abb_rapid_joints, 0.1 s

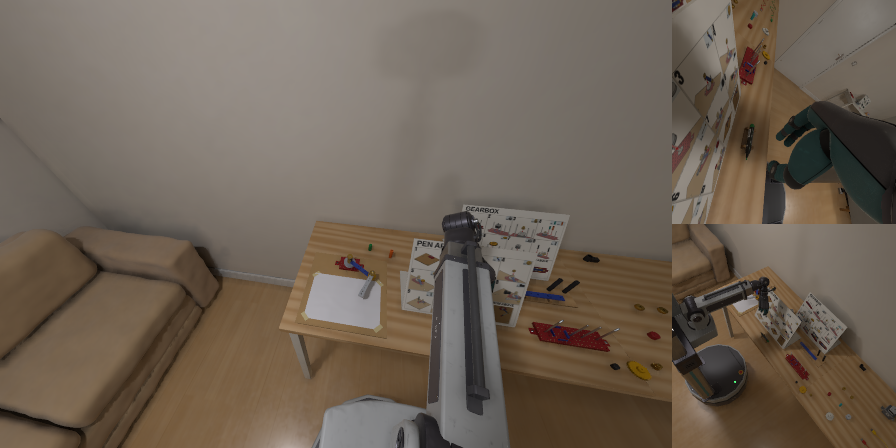R joints 10 95 34 -36 -111 94, 487 -181 234, -15 7 -99, -43 -90 0, 31, tips 15 24 122, 24 70 123, 6 70 123, -8 31 79, -18 32 70. Torso joints 687. Base. Camera 36 184 872, 72 11 -68, 16 -99 0
MoveAbsJ [10.1,95.2,33.5,-35.6,-111.2,93.8], vmax, fine, tool0;
g_MoveTo 31.3;
Set_thumb [15.3,24.0,122.3];
Set_index [24.0,70.1,123.1];
Set_middle [6.3,70.3,123.4];
Set_ring [-8.5,31.4,78.7];
Set_little [-18.0,32.2,70.4];
Set_torso [687.1];
Set_base [0.0,0.0,0.0];

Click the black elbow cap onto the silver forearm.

MoveAbsJ [10.1,95.2,33.5,-35.5,-111.2,93.8], vmax, fine, tool0;
Set_thumb [15.5,23.4,122.3];
Set_middle [6.3,70.8,123.4];
Set_ring [-8.5,31.3,77.6];
Set_little [-17.9,32.5,70.5];
Set_base [-18.4,-51.5,0.0];
